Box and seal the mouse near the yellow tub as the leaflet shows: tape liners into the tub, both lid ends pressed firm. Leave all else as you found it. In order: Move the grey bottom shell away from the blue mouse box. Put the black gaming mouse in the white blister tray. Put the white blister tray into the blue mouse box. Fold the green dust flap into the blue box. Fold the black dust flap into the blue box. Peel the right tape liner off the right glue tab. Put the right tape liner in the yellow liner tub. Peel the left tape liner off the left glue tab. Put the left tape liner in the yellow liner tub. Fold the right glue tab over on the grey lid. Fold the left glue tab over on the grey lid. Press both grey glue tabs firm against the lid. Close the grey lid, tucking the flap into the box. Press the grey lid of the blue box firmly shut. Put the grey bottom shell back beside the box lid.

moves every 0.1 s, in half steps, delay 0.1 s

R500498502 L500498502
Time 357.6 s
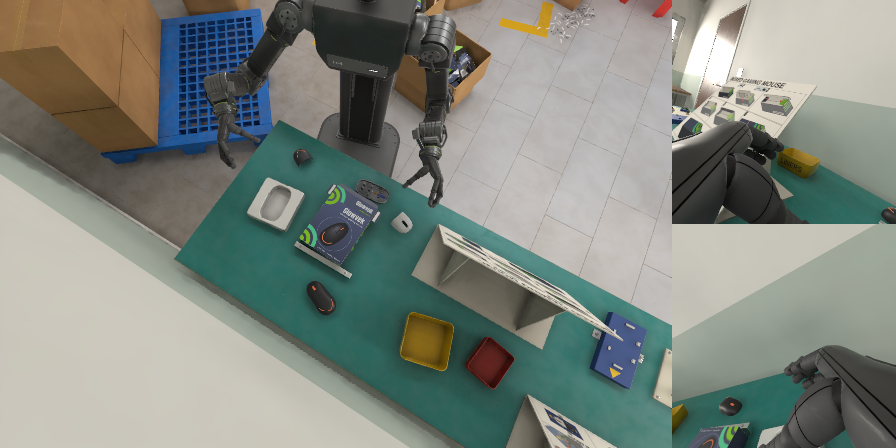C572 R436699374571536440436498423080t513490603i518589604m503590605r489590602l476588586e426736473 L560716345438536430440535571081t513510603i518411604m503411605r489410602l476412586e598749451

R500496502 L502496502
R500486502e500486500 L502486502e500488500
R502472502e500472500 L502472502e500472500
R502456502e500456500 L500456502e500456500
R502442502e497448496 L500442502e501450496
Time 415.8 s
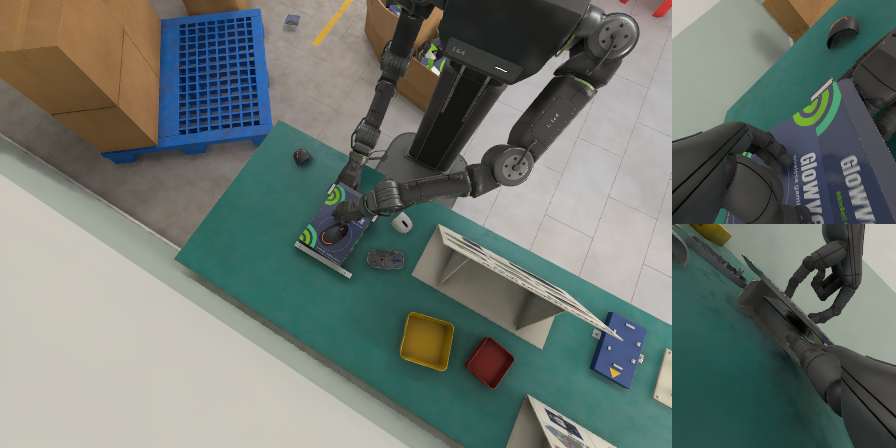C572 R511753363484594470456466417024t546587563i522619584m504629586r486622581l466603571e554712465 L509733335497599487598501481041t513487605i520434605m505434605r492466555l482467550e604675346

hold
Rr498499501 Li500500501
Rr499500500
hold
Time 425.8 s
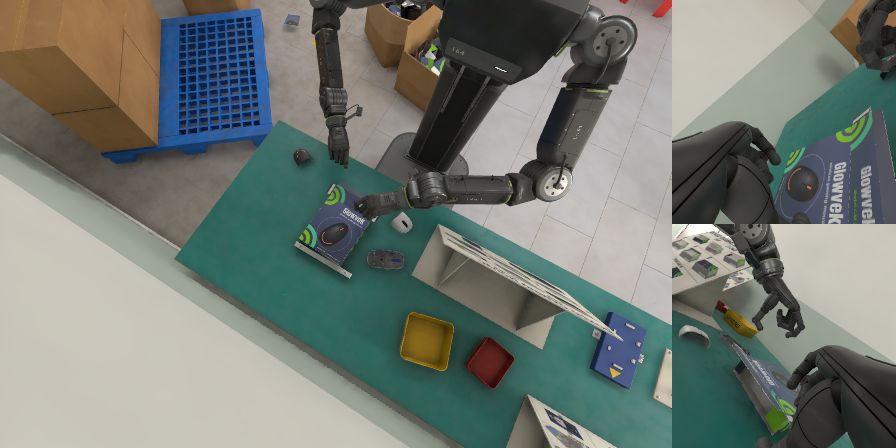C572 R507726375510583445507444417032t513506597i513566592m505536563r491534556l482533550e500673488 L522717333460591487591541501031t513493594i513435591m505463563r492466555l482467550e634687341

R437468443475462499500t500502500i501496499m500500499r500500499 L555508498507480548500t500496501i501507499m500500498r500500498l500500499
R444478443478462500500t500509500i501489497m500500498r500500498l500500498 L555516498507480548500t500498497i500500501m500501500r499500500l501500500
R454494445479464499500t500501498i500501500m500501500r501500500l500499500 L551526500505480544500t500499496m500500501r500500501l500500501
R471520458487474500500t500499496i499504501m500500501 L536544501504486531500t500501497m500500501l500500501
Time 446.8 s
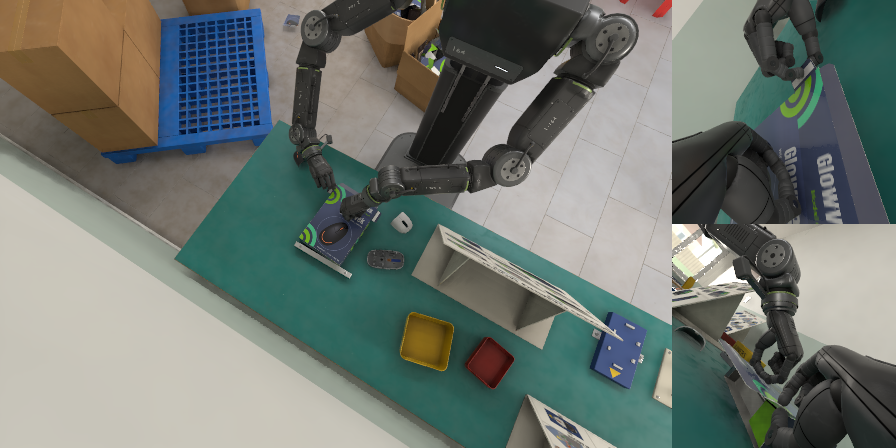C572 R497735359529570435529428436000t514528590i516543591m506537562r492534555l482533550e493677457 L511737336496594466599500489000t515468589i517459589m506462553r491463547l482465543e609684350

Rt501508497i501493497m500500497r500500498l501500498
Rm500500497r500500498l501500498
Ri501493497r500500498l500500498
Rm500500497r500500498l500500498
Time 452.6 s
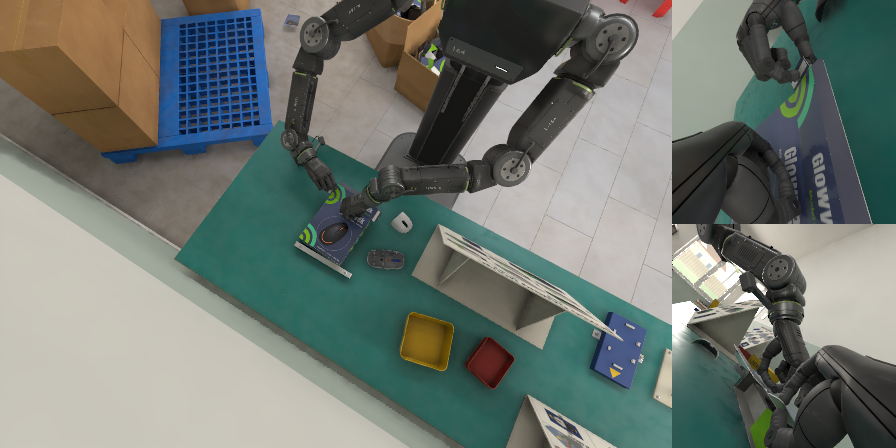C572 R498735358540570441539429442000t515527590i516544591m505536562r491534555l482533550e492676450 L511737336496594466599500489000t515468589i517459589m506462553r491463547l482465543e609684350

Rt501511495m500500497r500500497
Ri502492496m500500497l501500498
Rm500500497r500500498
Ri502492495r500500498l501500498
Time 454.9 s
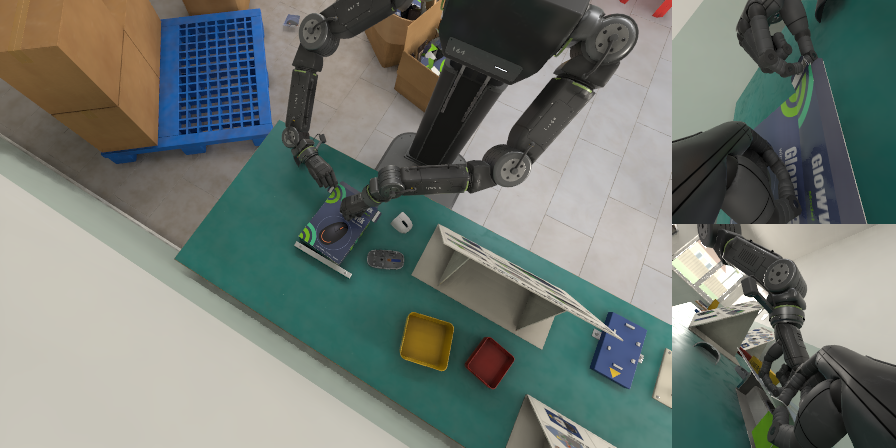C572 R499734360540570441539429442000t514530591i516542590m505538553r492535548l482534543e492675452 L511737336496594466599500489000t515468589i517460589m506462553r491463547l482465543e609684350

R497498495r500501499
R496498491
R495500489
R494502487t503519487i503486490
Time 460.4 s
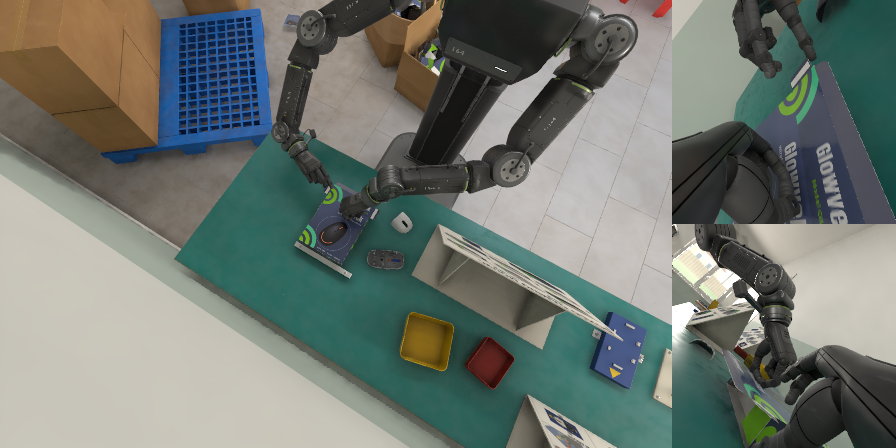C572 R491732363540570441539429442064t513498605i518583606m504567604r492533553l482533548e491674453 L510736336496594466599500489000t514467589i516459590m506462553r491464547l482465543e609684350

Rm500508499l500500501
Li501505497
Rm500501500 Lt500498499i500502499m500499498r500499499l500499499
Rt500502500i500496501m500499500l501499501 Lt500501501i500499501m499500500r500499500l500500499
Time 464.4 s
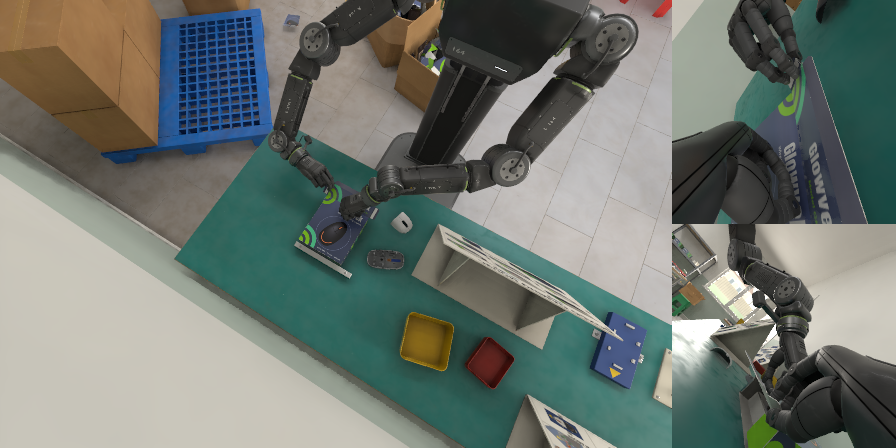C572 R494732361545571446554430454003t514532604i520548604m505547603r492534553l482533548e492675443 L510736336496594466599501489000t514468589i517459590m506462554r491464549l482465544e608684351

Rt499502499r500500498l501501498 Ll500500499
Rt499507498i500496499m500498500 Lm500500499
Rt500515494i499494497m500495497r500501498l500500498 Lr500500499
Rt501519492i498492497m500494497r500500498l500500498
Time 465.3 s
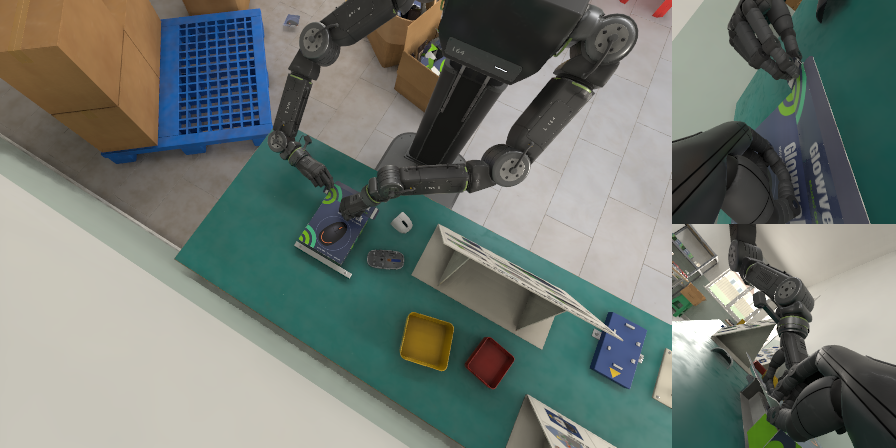C572 R494732361545571446554430454000t514533604i519547605m505541602r492535548l482534543e492675443 L510736336496594466599501489000t514468589i517459590m506462553r492464547l481465543e609684350

Lt500497500i500502500m500501503r500501502l501501502
Lt501493498i501505498
Lt501492497i501506497m500500501l500500501
Lm500500499r500500499l500500499
hold
Lm500500499r500499499l500500499
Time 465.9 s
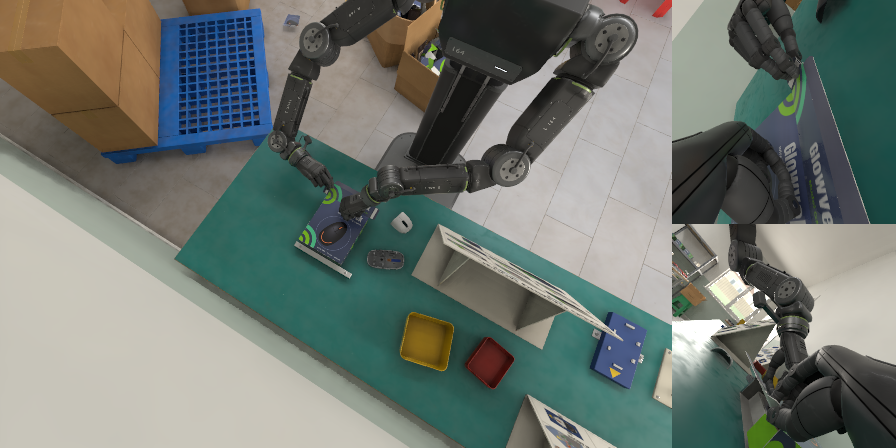C572 R494732361545571446554430454000t514533604i519547605m505541602r491536548l482535543e492675443 L510736336496594466599501489000t514468589i517459590m506463554r492464548l482465544e609684350

hold
Lm500499499
Rt499517493i499492497r500501499 Ll500499500
R498498501
R496498502
R494496505 Lt501497499i500502499m500500498r500499498l500500499
R494496505 Lt501498500i500501500m500501500r499500500l501500500
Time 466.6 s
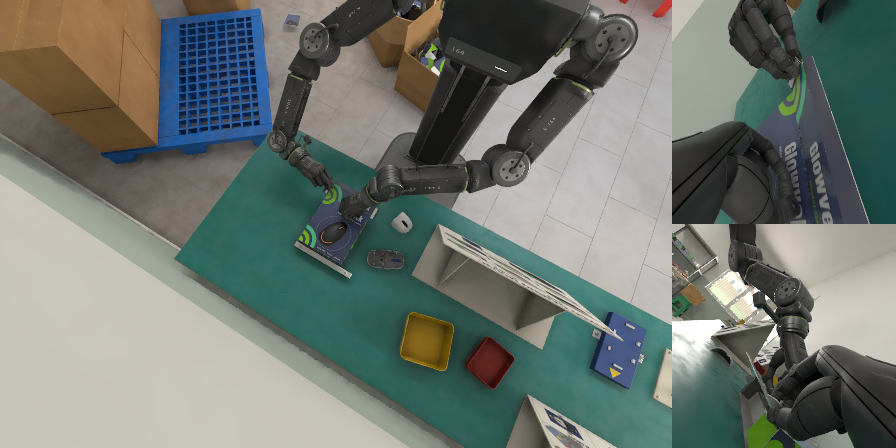C572 R494732361546571446554430454000t514534604i519548605m505542602r491536547l482535542e492675443 L510736336496594466599501489000t514468589i517459590m506462553r492464547l481465543e608684350

R494496505i499490496m499496498 Lt500499500m500501502r500501502l501501501
L505510497t501495499i501504499m500501504r500502503l501501503
Lt501492497i501506497m500500502r500501501l500501501
Lr500500499
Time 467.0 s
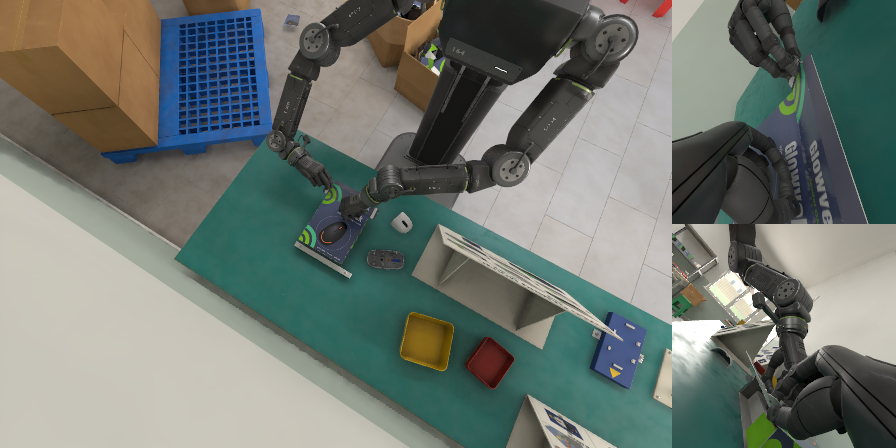C572 R493732361546571446554430454000t515534604i519548605m504542602r491537547l482535542e492675443 L510736336496594466599501489000t514468589i518459589m506463555r492465549l482466545e608684350

Lm500500498l500499499
Rt497515493 Lm500500498r500499499l500499499
Li501507497r500499499
Ll500500499
R497498504
R495498504 Lt501494498i500505498m500499499r500500499
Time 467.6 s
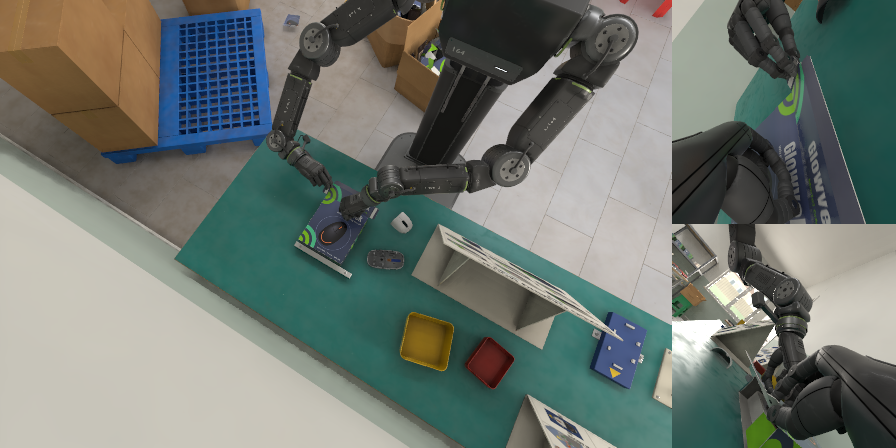C572 R493732361546571446554430454000t514534604i519548605m504542602r491537547l482535542e492675443 L510736336496594466599501489000t514468589i517459590m506463553r492464547l481465543e608684351

R493496508 Lt501498500i500501500
R491496509 Lt501500500i499500500m500500501r500501501l501500501
R491496509 Lm500501503r500501502l501501502
Rt496515493i499490496m500494497 Lt501499500m500501504r500501503l501501502
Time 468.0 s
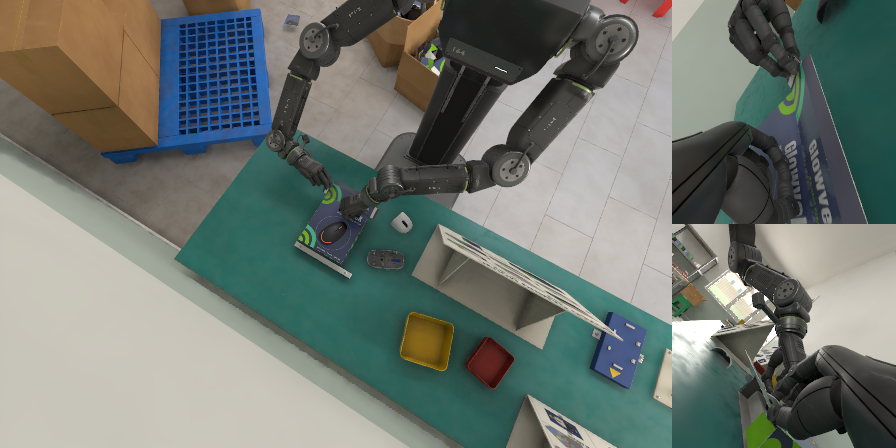C572 R493732362546571446554430454000t514535603i519548605m504542602r491537547l482535542e492675443 L510736336496594467599501489000t514468589i517459589m506462552r492464547l482465543e608684351

Lt501497500i500502501l500501502
Lt501494498i500504499l500500501
Lt502492497i501506498m500500499r500500499l500499499
Lm500500498r500499498
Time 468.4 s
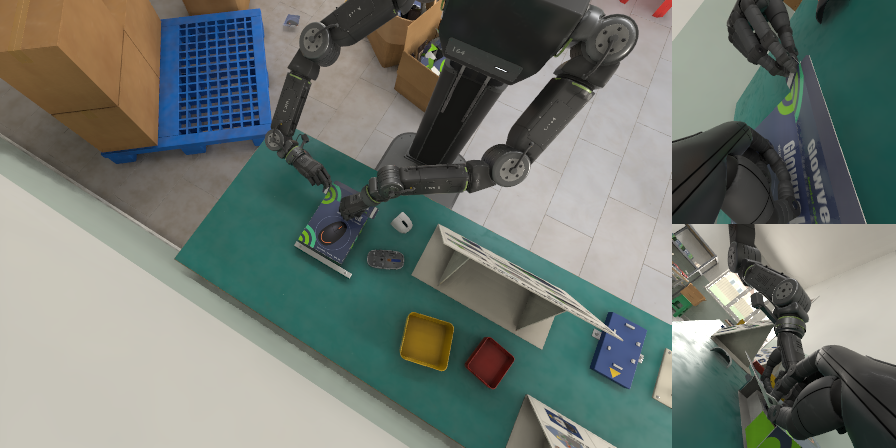C572 R492732362545571446554430454000t514535603i520547605m505542603r491537547l482535542e492675443 L510736337496594466599501489000t514468589i517459589m506463556r492465550l482466545e608684351

Lm500500498
Lm500500498r500499498l500500499
Rt498514494m500497498 Li501506497m500499498
Rt497509497i499497500
Rt496492502i499513503m499491486r500499501l500500501
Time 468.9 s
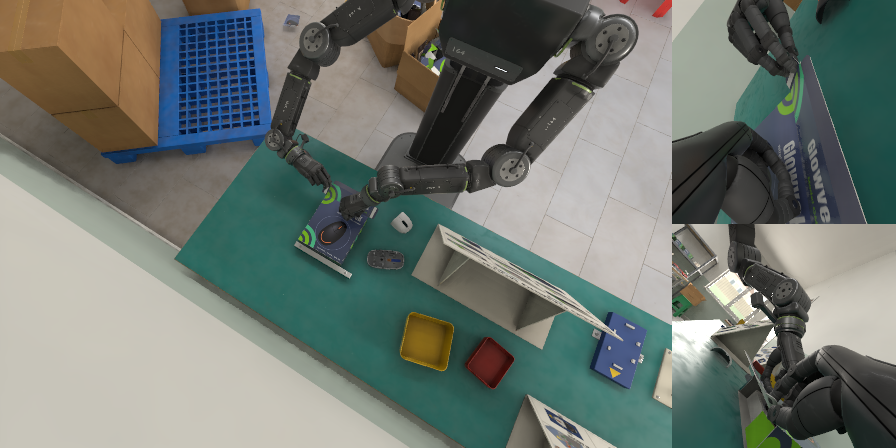C572 R492732362545571446554430454000t514535603i520547605m505543603r491537547l482535542e492675443 L510736337496594466599501489000t514468589i517459589m506462553r492464547l482465543e608684351

Rt497474503i498529502m499491472r500498503l501499502 Lt501492497
Rt498464501i496534499m500495466r500498506
Rt501466498i496527496m501501477r500499506l501497504
Rt501477496i495515496l500499505
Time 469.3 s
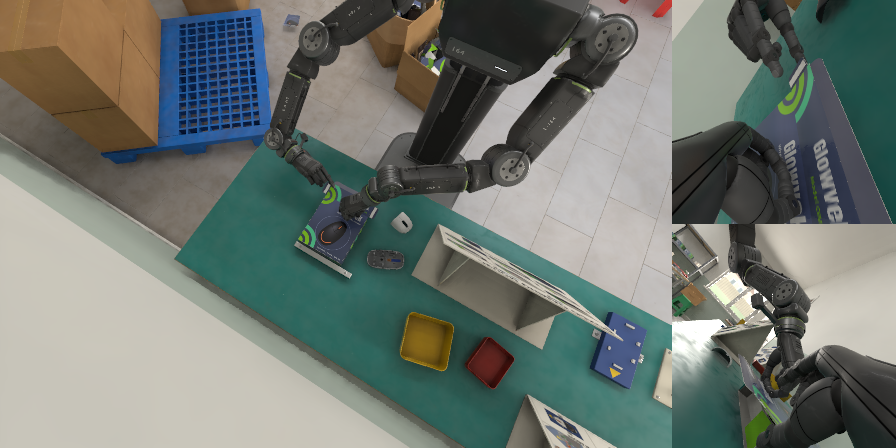C572 R491732363545571446555430454038t511506607i517579607m504535570r491534551l482534545e492674443 L510736336496594466599501489000t514468589i517459589m506462553r492464547l482465543e608684351

Rm501500496r500499502l500499504 Lt501493497i501506497
Rm500501497r500500502
Rm500501498l500500501
Rl500500501 Lt500499500i500501500m500500499r499499499l500499499
Li500500501m500500501r499500500l501500500
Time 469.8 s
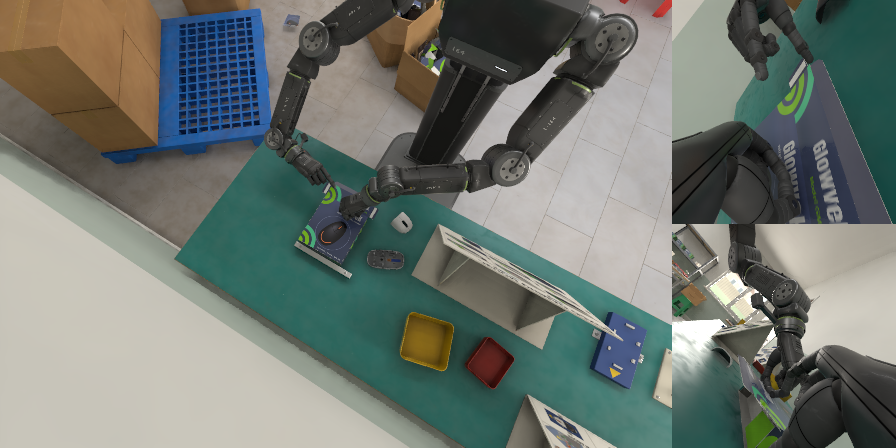C572 R492732363545571446555430454061t512489603i513589604m505536563r491534555l482533550e492674443 L510736337496594466599501489000t514468589i517459589m506462552r492464547l482465543e609684351

Lt500499500m500501502r500501502l501501501
Lt500499500m500501503r500501503l501501502
Lt501496499i501502500m500501503r500501503l500501502
Lt501493497i501505498m500500501r500500501l500500501
Lt501492497i501506497m500499499r500500499l500499499
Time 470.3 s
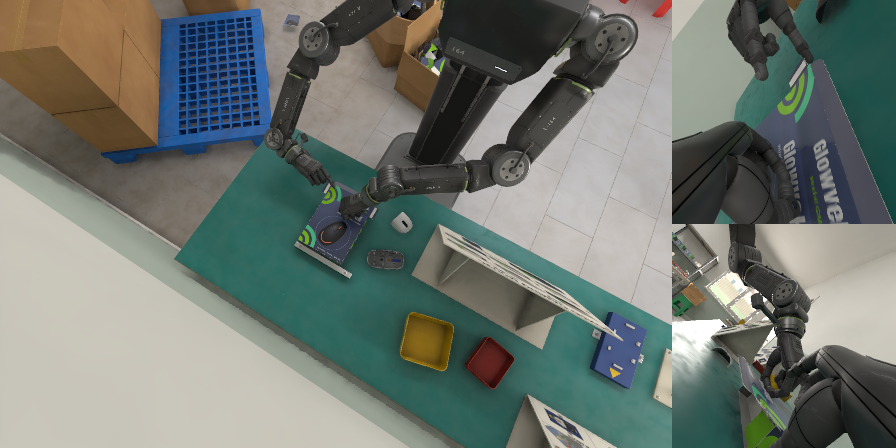C572 R492732363545571446555430454061t512489603i513589604m505536563r491534556l482533550e492674443 L510736336496594466599501489000t514468589i517459589m506463555r491465549l482466545e608684350

Lr500499498
Lm500500498
Lm500500498r500499498l500500499
hold
hold
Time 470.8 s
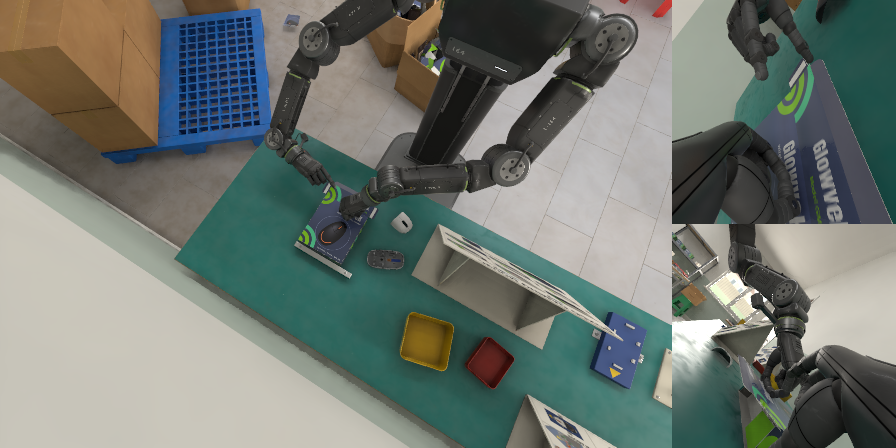C572 R492732363545571446555430454061t512489603i513589604m505536563r491534556l482533550e492674443 L510736336496594466599501489000t514468589i517459589m506462553r492464547l481465543e609684351

Lt501495499i501504499m500499498r500499499l500499499
Lt501498501i500501501m499500500r499500500
Lt501499501m500501502r500501502l501500501
Lt500499500m500501504r500502503l501501503
hold
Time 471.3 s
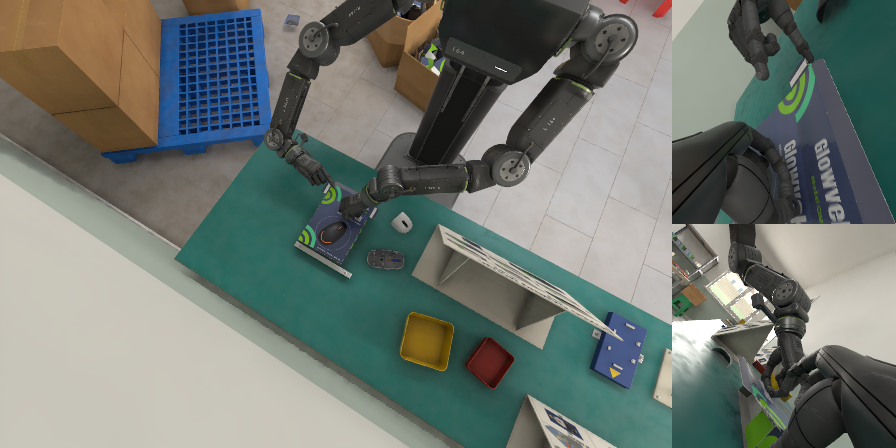C572 R492732363545571446555430454061t512489603i513589604m505536563r491534556l482533550e492674443 L510736336496594466599501489000t514468589i517459590m505462553r491464547l481465543e609684350

Lt501494498i501504498m500500502l500501502
Lt501492497i501506497m499500500l500501500
Lm500500498r500499498l500500499
R503500501500504500500t500508501i499492501 Lt501492497l500499498
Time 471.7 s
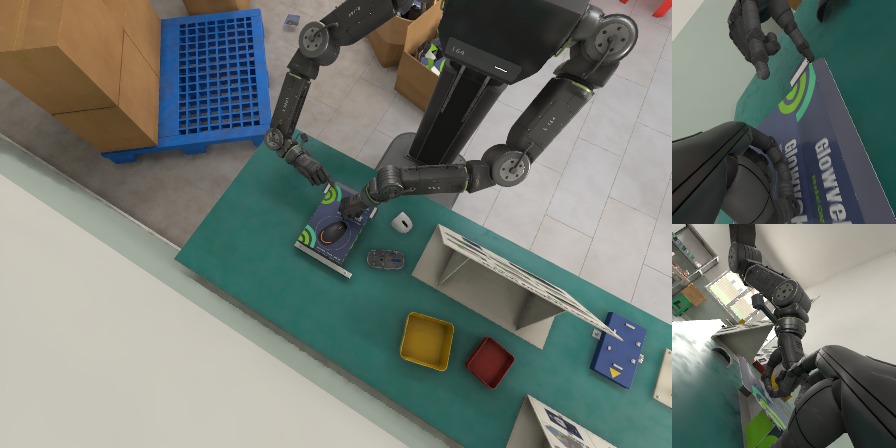C572 R491732363545571446555430454061t512489603i513589604m505536563r491534556l482533550e492674443 L510736336496594466599501489000t514468589i518459589m505463556r491465550l482466545e608684350

R504502500502518499500t500512498i499486494 L505514497m500499498
R507508497503534496500t501514492i500485489 L505518497r500499499
R509510496505544496500t501513487i501489487
R509510496505548496500t501510490i501490493
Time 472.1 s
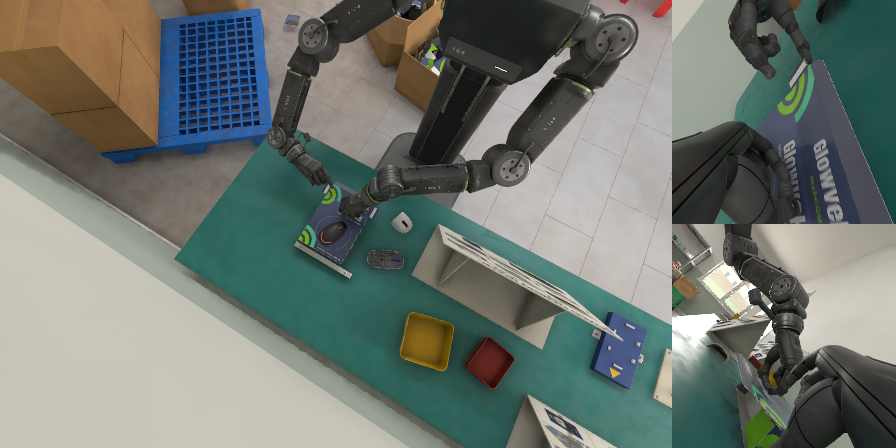C572 R492732362541571443550430449040t512502601i513573599m505536563r491534556l482533550e491674448 L510736336495594466599501489000t514468589i517459590m505462553r491464548l481465543e609684351

R509510496505550496500t500511494i501490497
R511512495502550495500t501510498i501489500 Lt501498500i500502500m500500498r500499498l500499498
R511512495502550495500t501511499i501490500 Lt501499500i500501500m500501500r500501500l501500500
R511512495503550496500t501509500i500495500 Lm500501502r500501502l501501502
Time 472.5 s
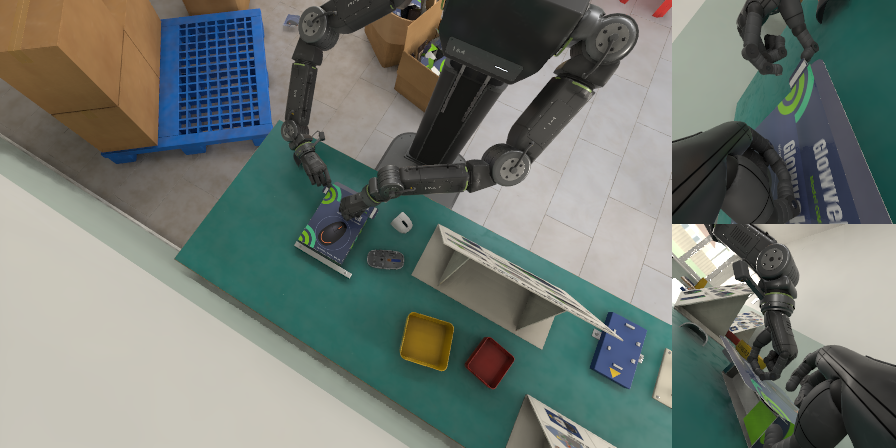C572 R493734361526572436532431436020t514515591i514561592m505536563r491534556l482533550e492675459 L510737336495594466599501489000t514468589i517459589m505462553r492463547l481465543e608684351

R510510493505550496500i500497500 Li500500501m500501504r500502503
R511510495505546496500t500501500 L505516497t501497500i500502501r500501503l500501502
R507508497503532496500t499496499i501494498m500500499r500500499l500500499 Lt501493498i500505499r500500501
Rt500498500i500499500m500501500r500499500l501500500 Lt502492498i501506498m500499499r500499499l500500499
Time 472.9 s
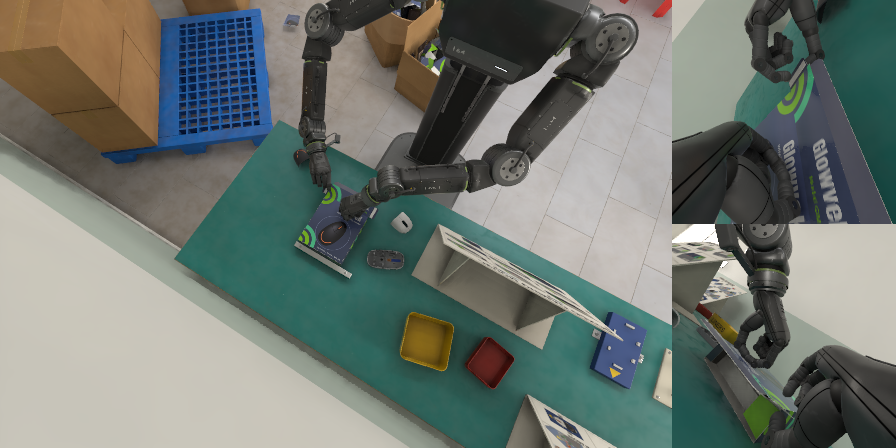C572 R494736360508573432509432428009t514524591i514555592m505536562r491534556l482533550e498682468 L510737336495594466599501489000t514468589i517459589m505463556r492465550l482466545e608684351

Rt500500499i500499500m500501500
Rt501506498i501496498m500500499r500500499l500500499 Lm500500498r500499498
Rt500502500i500501500m500500501r500501500l500500501 Lt502492497m500500498l500499499
Rt500502500i500499500m500499500l500500501
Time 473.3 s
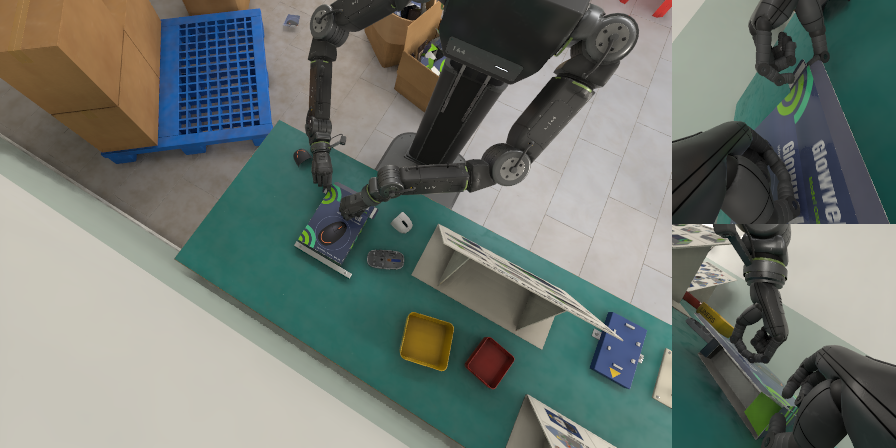C572 R494736360505573432505432427008t514524590i515552591m505537562r491533555l482533550e499683469 L510737337495594467599501489000t514468589i517460589m505462554r492464548l482466544e608684351

Rt500500501i499503501m500500501r500500501 Lr500500499
hold
Lt501494499i500504499m500499498r500499498l500499499
Lt501498501i500501501m500500499r500500499l500500499
Lm500501502r500501501l501501501
Li500500501m500501504r500501503l501501502
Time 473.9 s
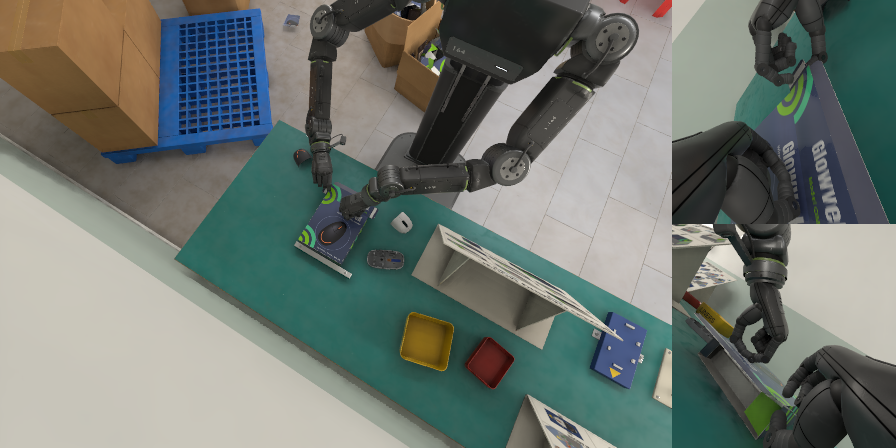C572 R494736360505573432505432427007t514525590i515554591m505537562r492534556l482533550e499683469 L510737337495594466599501489000t514469589i517460589m505462552r492464546l481465542e608684351

Lr500501503l501501503
Lm500500502
Lt501495499i500503500m500500502r500501501
Lt502491497i501506497m500500499
Lr499499498l500499499
Lm500500498r500499498l500500498
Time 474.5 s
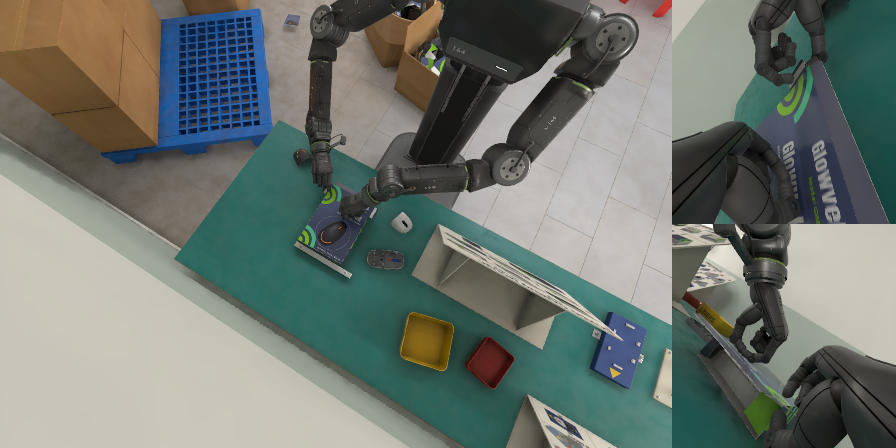C572 R494736360505573432505432427007t514525590i515554591m505537562r492534556l482533550e499683469 L510737337495594466599501489000t514468589i517460589m505463555r492465550l482466545e608684351

Li501506498m500499498l500500498
Lr500499499l500499499
Ll500499499
Lr499500499
hold
Lr500500499
Lt501494499i501504499m500500498r500499499l500500499
R499502498 Lt501498501i500501501m500500499
Lm500501502r500501501l501501501
Lt501496500i500502500m500501504r500502503l501501503
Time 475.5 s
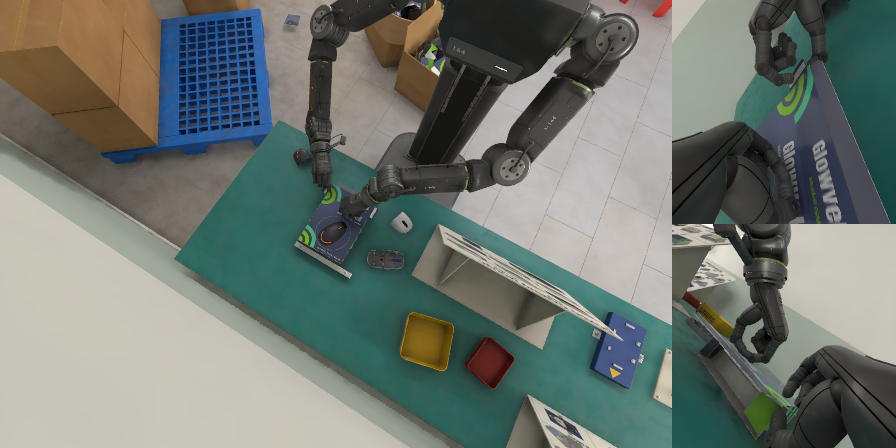C572 R494737360505573432505432427007t514525590i515554591m505537562r492534556l482533550e499683469 L510737337495594466599501489000t514469589i517460589m505462552r491463546l481465542e608684351

Lt501493498i501505498
Lt501491497i501506497m500499500r500499500l500500501
Rt500501500 Lm500499498l500499499
R500502500t500505500i500495500 Lr500499498
R499504503 Ll500499499
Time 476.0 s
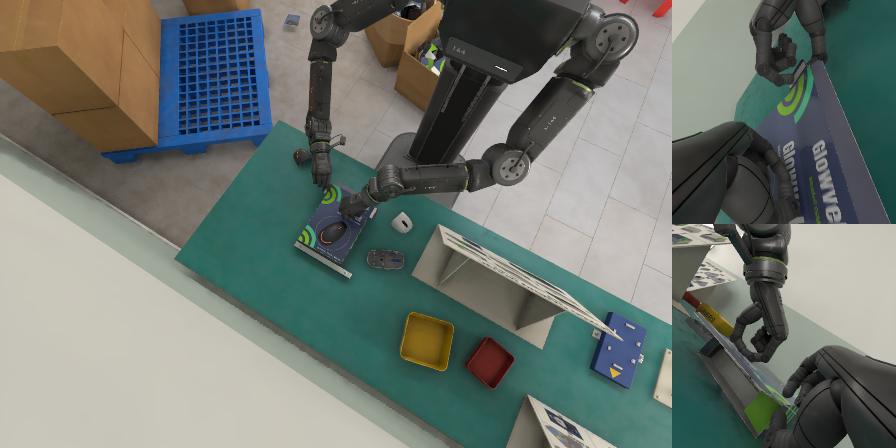C572 R494737360505573432505432427007t514526590i515554591m505537562r492534556l482533550e499683469 L510737337495594466599501489000t514468589i517460589m505462554r491464548l482465544e608684351

R500506504t500503500i501495500 Lm500500499l500500499
Rt500502500i501495500
Ri500501500
Rt500500499i500498499r500500499l500500499
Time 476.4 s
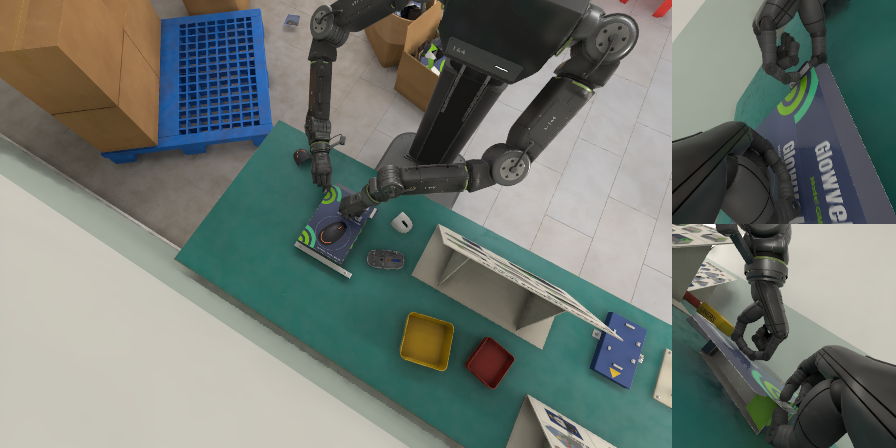C572 R494737361505573432505432427001t514529591i515549592m505537562r492534556l482533550e499684469 L510737337495594466599501489000t514468589i517460589m505462553r492464547l481465543e608684351

Rt501505496i501492495m500500498r500500498l500500498
Rt502511493i503487492m500500497r500500497l501500498 Lt501497500i500501500m500500498r500499498l500499499
Rt502514491i503485490l501500498 Lt501498501i500501501m500500501r500500501l501500501
Rt502513492i503487492m500500497r500500498l501500498 Lm500501503r500501502l501501502
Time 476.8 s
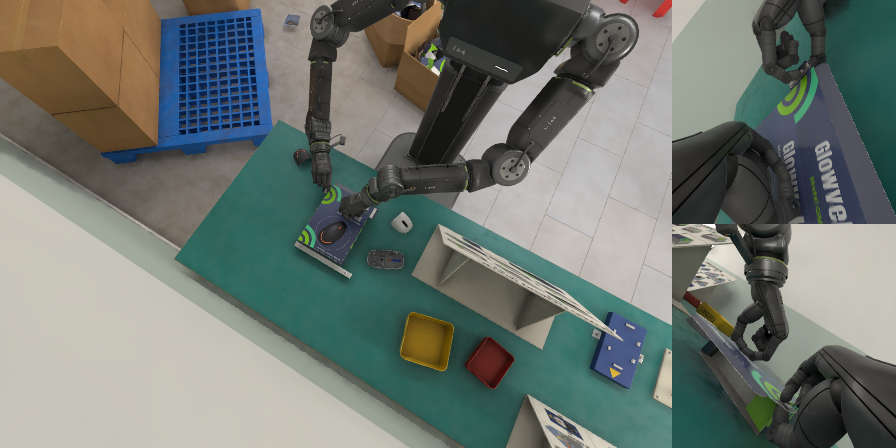C572 R494737360505573432505431427000t515532589i516547589m505537560r492534553l482533548e499684469 L510737337495594467599501489000t514468589i517459589m505462552r492464547l481465542e608684351

Rt502513492i503487494r500500498l501500498 Lt501494499i500504499m500501504r500501503
Ri502488495m500500497r500500498l500500498 Lt501491497i501506497m500500501r500500501
Rt502514491i502489496r500500498l500500498 Lr500500499l500500499
Rm500500497r500500498l500500498 Lm500499498l500499499
